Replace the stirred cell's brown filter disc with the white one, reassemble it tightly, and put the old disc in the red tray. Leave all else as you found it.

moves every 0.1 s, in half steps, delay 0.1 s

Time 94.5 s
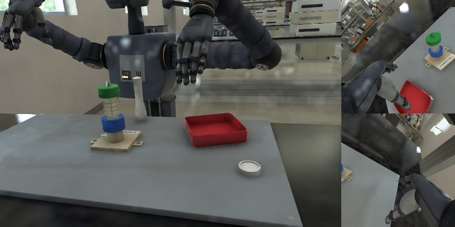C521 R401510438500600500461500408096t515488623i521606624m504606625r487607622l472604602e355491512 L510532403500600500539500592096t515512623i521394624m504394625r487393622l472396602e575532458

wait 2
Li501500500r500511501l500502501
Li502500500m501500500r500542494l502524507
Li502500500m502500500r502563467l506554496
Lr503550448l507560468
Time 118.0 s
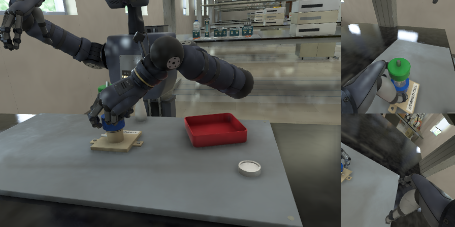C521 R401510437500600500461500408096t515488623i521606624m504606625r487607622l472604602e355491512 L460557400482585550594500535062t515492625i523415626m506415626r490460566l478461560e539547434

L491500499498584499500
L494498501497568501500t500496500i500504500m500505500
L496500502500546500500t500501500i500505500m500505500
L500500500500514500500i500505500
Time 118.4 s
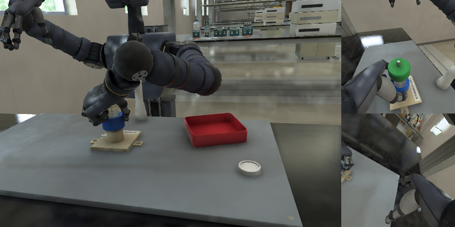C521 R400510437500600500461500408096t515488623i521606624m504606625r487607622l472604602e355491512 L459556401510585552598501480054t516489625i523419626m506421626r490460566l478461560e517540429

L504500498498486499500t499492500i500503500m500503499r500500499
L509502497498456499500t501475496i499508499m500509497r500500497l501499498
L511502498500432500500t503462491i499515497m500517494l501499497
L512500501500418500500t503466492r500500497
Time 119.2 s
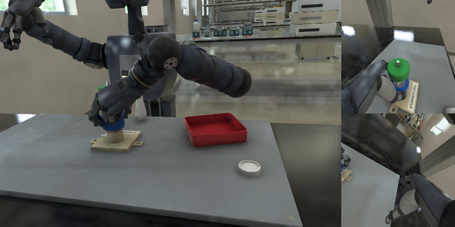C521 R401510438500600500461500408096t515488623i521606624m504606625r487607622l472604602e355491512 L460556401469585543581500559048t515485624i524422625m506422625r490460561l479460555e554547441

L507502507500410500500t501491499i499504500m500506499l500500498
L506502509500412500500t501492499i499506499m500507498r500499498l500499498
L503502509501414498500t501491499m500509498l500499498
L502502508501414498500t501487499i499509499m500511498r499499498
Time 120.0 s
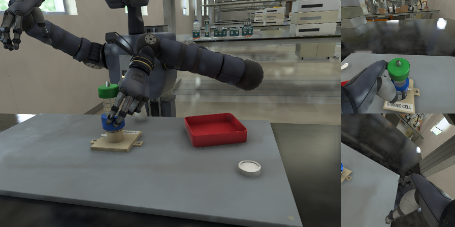C521 R401510437500600500461500408096t515488623i521606624m504606625r487607622l472604602e355491512 L460556401449584484471500596050t516486624i524421625m506421625r490458557l478459552e552544440

L502500501501508498500t500502500i500497500m500497500
L502500497501536498500t500504500i500496500m500497500
L502502494501562498500t500505500i500496500m500496500r500501502l500500501e555496533
L503502492503580499500t500503500m500497500r499501504l501501504
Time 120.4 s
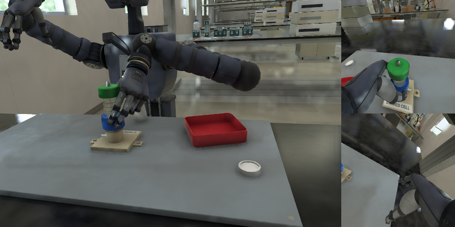C521 R401510438500600500461500408096t515488623i521606624m504606625r487607622l472604602e355491512 L460556401449585488477500597056t515488624i524418625m506418625r491459558l478459553e555544441

L501498491502586501500l500501503
L498498489501586503500l500500503
L497498491499586502500r500500502l500500502
L494498491499588502500r500500502
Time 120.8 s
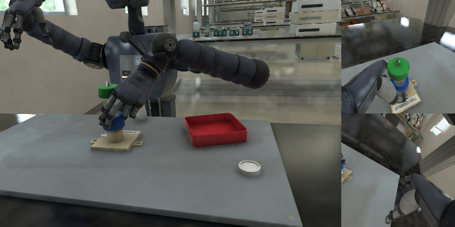C521 R401510438500600500461500408096t515488623i521606624m504606625r487607622l472604602e355491512 L460557401454585525545499589061t515491624i524415625m506415625r490460562l478460556e560545445

L493498493499590502500r500500502l500500502
L492500494499592502500r500500502
L491500496499592502500r500500502l500500501
L489500498500590500500t500494500i500505500m500505500r500500502l501501501
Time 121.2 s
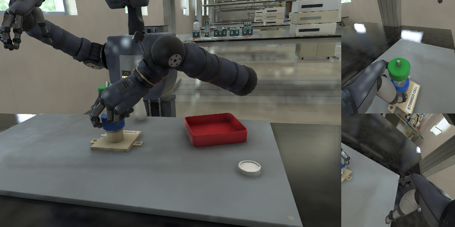C521 R401510437500600500461500408096t515488623i521606624m504606625r487607622l472604602e355491512 L460556400478585549591500541062t515491624i524415625m506415625r490460564l478460559e542547435

L490500500500586500500
L492500502500576500500i500505500m500505500
L496500502500554500500t499501500i500505500m500505500
L500498500498526499500t500492499m500503499r500500499
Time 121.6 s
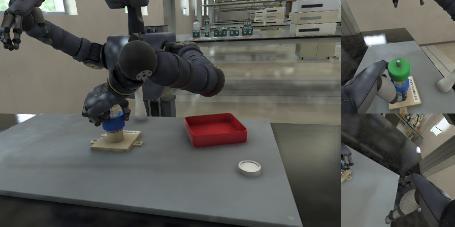C521 R401510437500600500461500408096t515488623i521606624m504606625r487607622l472604602e355491512 L459556401509584553598501483053t516488624i524420625m506420625r490460566l479461559e518541429

L501500498498498499500t501477497i499509499m500509498r500500497l500500498
L504500498498470499500t502464491i498515497m499514495e552512506
L508500498498442499500t502467492i498514497m499513496r500500497l501500497
L508500498498422499500t502469493i498515497m499515496r500500497
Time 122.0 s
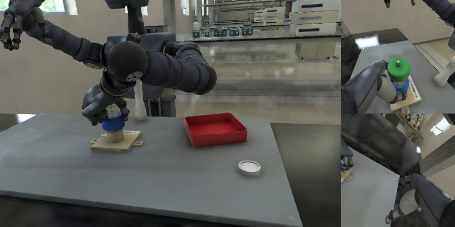C521 R401510438500600500461500408096t515488623i521606624m504606625r487607622l472604602e355491512 L459556401505585553600500491048t516486624i524423625m506422625r490460563l479461558e527543431

L510500500500410500500t501474495i499512498m500513498r500500497l501499498e630526540
L510502500500406500500t501478496i499510498m500511498r500500497l500500498e626512550
L511502502500406500500t501483498i499508499m500508499r500500497l500500498e612498552
L509502504500406500500t501487499i499506500m500506499l500500498
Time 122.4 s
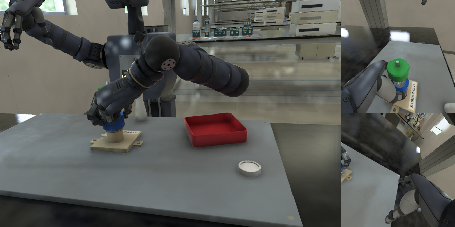C521 R401510438500600500461500408096t515488623i521606624m504606625r487607622l472604602e355491512 L460556401476585547589499546048t515485624i524423625m506422625r490460560l479460555e547546437

L508502506500408500500t501490499i499505500m500505499r500499498l500499498
L506502509500412500500t500491499r500499498l500499498
L503504509500414500500t500490499i499506499m500507499e517498511
L503504509500414500500t501487498i499508498m500509498r499499499l500499499e488508492
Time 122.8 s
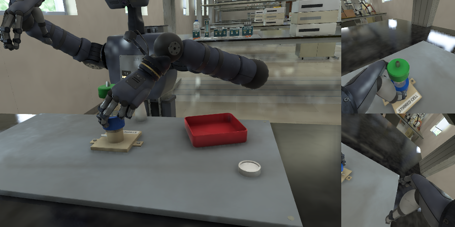C521 R401510438500600500461500408096t515488623i521606624m504606625r487607622l472604602e355491512 L460556401452585522541500591049t515486624i524422626m507421625r490459558l479460552e562543446

L500502510501414498500t501485498i498509498m499510498l500499499
L500500510500420500500t501489499i499507499m499507499
L500500507500440500500t500497500i500502500m500502500r501500500
L501500506500462500500t500501500i500499500m501499500l500501501
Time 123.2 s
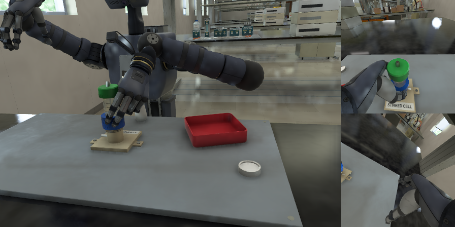C521 R401510437500600500461500408096t515488623i521606624m504606625r487607622l472604602e355491512 L460556401448585489480500598049t516485624i524422625m506421625r490459557l478459551e555544441

L502500504501482498500t500502500i500498500m500497500
Lt500504500i500497500m500497500
Lt500505500i500495500m500496500r500501501
Li499495500m500497500r499501502l500500503
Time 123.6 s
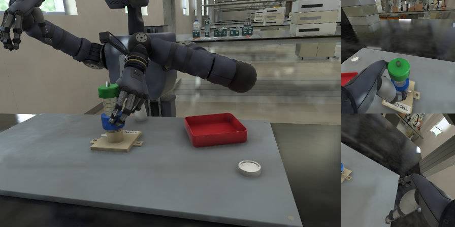C521 R401510438500600500461500408096t515488623i521606624m504606625r487607622l472604602e355491512 L460556402451585481463500593056t515489624i525418625m507417626r491459557l478460552e550544439

Li499497500r499501506
L500500500500502500500r500500504
L500500500500514500500r500500503l501502503
L499500497500530500500r500500502l501501504
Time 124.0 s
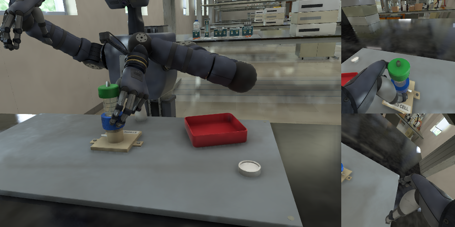C521 R401510438500600500461500408096t515488623i521606624m504606625r487607622l472604602e355491512 L460556402451585481463500593062t515492624i524414625m507415625r490460562l478460555e550544439

L502500494500552500500i500501500l501501503
L503502492500574500500r500500502
L503500492500584500500r500500502l500500501e545498530
L501498491501586503500r500500502l500500501e525496517
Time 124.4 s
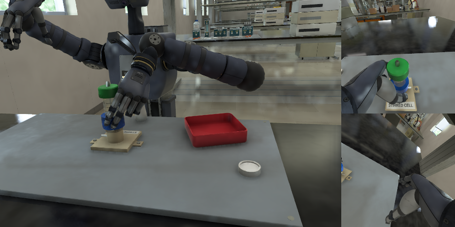C521 R401510438500600500461500408096t515488623i521606624m504606625r487607622l472604602e355491512 L460557401448586505508499600062t516492624i524415625m507415625r490460564l479461559e561545445

L497498491501586503500e497504498
L494498491499586502500e464516478
L491498492499588502500e440516464
L493500493501592503500
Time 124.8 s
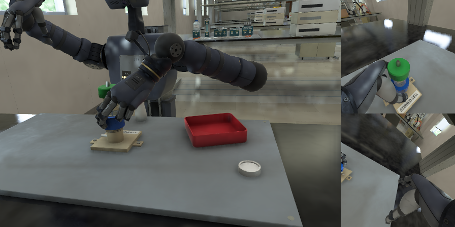C521 R401510438500600500461500408096t515488623i521606624m504606625r487607622l472604602e355491512 L460556401459585532560499580062t516492624i524415625m507415625r490460566l479461559e558546444

L491498496499592502500
L489500498499592502500t499497500i500503500m500504500
L491500499500588500500t499495500i500505500m500505500
L493500500498582499500i500505500m500505500
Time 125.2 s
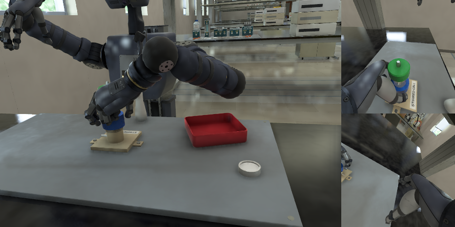C521 R401510437500600500461500408096t515488623i521606624m504606625r487607622l472604602e355491512 L460556400487585552597500523060t515491624i524416625m507416626r490460566l479461559e537547434

L494498501498562499500t500496500i500505500m500505500
L497498501498540499500t501500500i500501500m500501500
L502500501498510499500t501484498i499506499m499507498r500500499l500500499
L504500498498480499500t501468493i499514498m499514496r500500497l501500497
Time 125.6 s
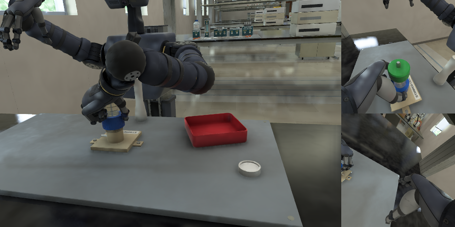C521 R401510438500600500461500408096t515488623i521606624m504606625r487607622l472604602e355491512 L459556401513585552597500475052t516489625i524421625m507421626r490460566l479461559e517540429

L507502497500450500500t503459488i498518496m499518494e583522510
L508502498500428500500t503465491i498516497m500516495r500500497l501499497
L510500500500414500500t502469493i498515497m500516496r500500497l501500497
L510500500500408500500t502475495i499513498m500513497l500500498
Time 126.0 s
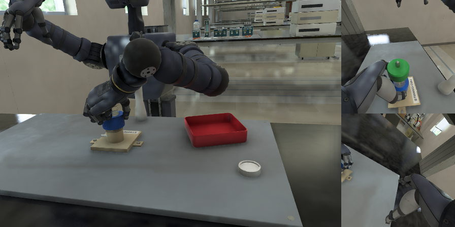C521 R401510438500600500461500408096t515488623i521606624m504606625r487607622l472604602e355491512 L460556401492585552599500515048t515485624i524423625m506422625r490460562l479461556e538546434

L511500502500406500500t501480497i499510499m499510498r500500497l500500498
L509500504500406500500t501486498i499507499m499508498l500500498
L508502506500408500500t501490499i499505499m500506499r500499497l500499498
L507502507500410500500t501492499i499504499m500505499l500499498
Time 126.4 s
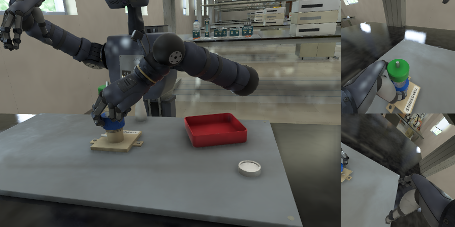C521 R401510438500600500461500408096t515488623i521606624m504606625r487607622l472604602e355491512 L460556401461585535567500574049t515486624i524422625m506422625r491460559l479461553e558546444

L506502509500412500500t501491499i499505499m500507499
L505502511500414500500t501486498i499509499m500510498r499498499l500499499
L503502509500414500500t501481497i499511499m499512497e480486484
L500502510500414500500t501483498
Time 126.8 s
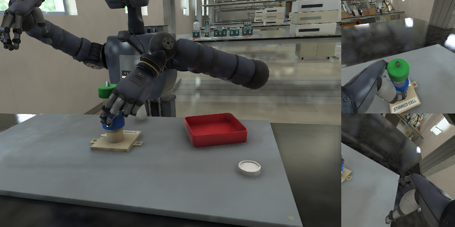C521 R401510437500600500461500408096t515488623i521606624m504606625r487607622l472604602e355491512 L460556401447585505508500600049t516485624i524422625m507421625r490458557l478459551e560543444

L502500508500430500500t500492499i499504499m500505499r500501500
L500500507500454500500t500501500i500499500m500499500l500501500
L501500506500474500500t500502500i500498500m500498500
Lt500503500i500497500m500497500
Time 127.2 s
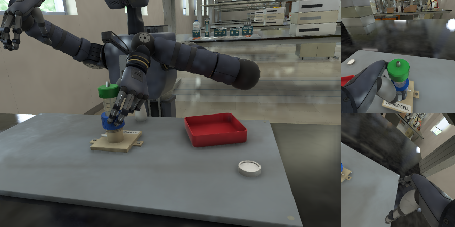C521 R400510437500600500461500408096t515488623i521606624m504606625r487607622l472604602e355491512 L460556401450585482467500594050t516486624i525421625m507420625r490459557l478459551e552543439

Lt500504500i500496500m500496500
Lt500504500i499495500m500496500r500500503l500500502
Li499497500r500501504l501501503
Lr500499505l500499504
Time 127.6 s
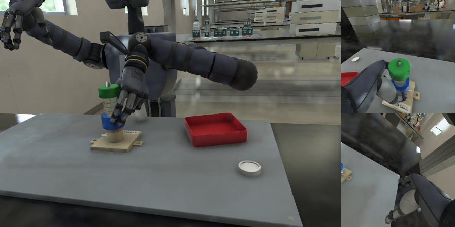C521 R401510438500600500461500408096t515488623i521606624m504606625r487607622l472604602e355491512 L460556402451585480462500593060t516491624i524415625m507415625r490459558l478460552e551543439

L501500498500510500500r500500505l501501505
L501500498500522500500t499500500r500500504
L502500497501544498500r500501503l501501503
L502500494501568498500r500500502
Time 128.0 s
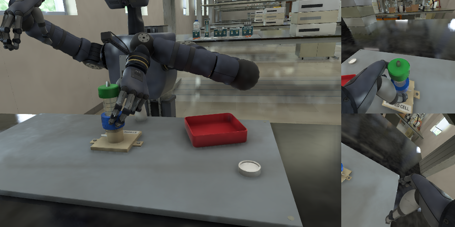C521 R401510438500600500461500408096t515488623i521606624m504606625r487607622l472604602e355491512 L460556402449585486474500597062t515491624i524415625m507415625r490460564l479461558e555543441

L501500491500580500500l500500501
L500500490501586503500r500500501l500500501
L498498489501588503500
L497498491499586502500
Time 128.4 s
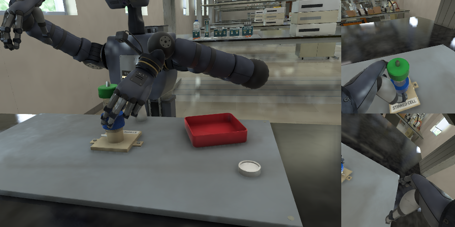C521 R401510438500600500461500408096t515488623i521606624m504606625r487607622l472604602e355491512 L460556401451585518533499594062t515491624i524415625m507415625r490460566l479461559e561544446

L494498491499588502500
L493500493500590500500e429508459
L491500496500592500500e409498452
L489498498499592502500
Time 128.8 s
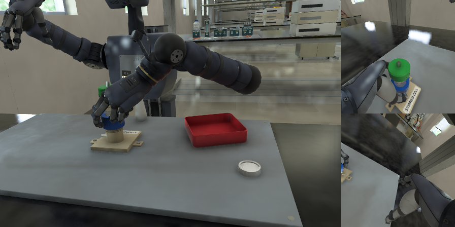C521 R401510437500600500461500408096t515488623i521606624m504606625r487607622l472604602e355491512 L460556400472585545584499554062t515491624i524415625m507415625r490460566l479461560e547546437

L491500499499590502500
L491500499500586500500
L493500500500572500500t500494500i500505500m500505500
L496498502500550500500
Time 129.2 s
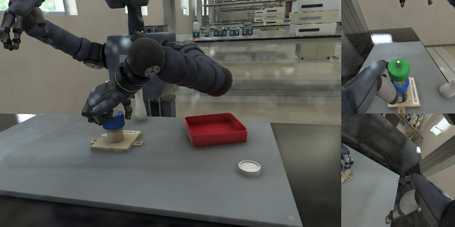C521 R401510437500600500461500408096t515488623i521606624m504606625r487607622l472604602e355491512 L459556400501585553600500498062t515491624i524415625m507415625r490460566l479461560e527543431

L501498503498528499500i500505500m500505500
Lt500501500i500505500m500505500
L501500498498494499500t500501500i500501500m500502500
L502502497501482498500t501483498i499507499m499507498r500500499l500500499
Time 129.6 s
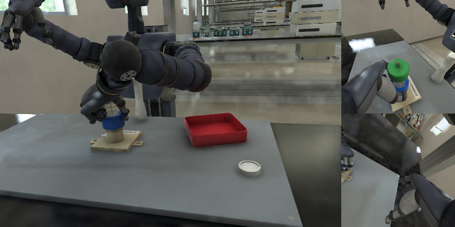C521 R401510438500600500461500408096t515488623i521606624m504606625r487607622l472604602e355491512 L459555401514585551596500473053t515488624i524421625m507420625r490460566l479461560e515539429

L504502498501466498500t502465493i499515498m499515496r500500497l501500497
L506500499500446500500t504455486i498522495m499521493e590522513
L508500498499430502500t504459488i498520496m500519494r500500497l501499497
L510500500500424500500t503461489m500520495r500500497l501499497
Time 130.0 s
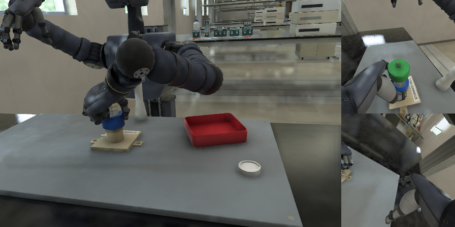C521 R401510438500600500461500408096t515488623i521606624m504606625r487607622l472604602e355491512 L460556401498585553600500504048t515485624i524423625m506422625r490460563l479461557e533544432

L509500501500420500500t503466491i498517497m500517496r500500497
L509500501500420500500t502473494i498514498m499514497r500500497l500500498
L509500504500420500500t502479496i498511498m499511497r500500497l500500498
L508502506500420500500t501484498i498509499m499509498l500500498
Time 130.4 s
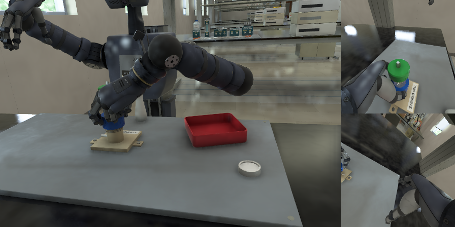C521 R401510438500600500461500408096t515488623i521606624m504606625r487607622l472604602e355491512 L460555401472585545585499553048t515485624i524423625m507422625r490460560l479460554e550546438

L508502506500420500500t501488498i499507499m500507498r500499498l500499498
L507500507500422500500t501489499m500507499
L504500508501422498500t501486498i499509499m500510498
L504500508501420498500t502480497i498513498m500513497r499499499l500499499
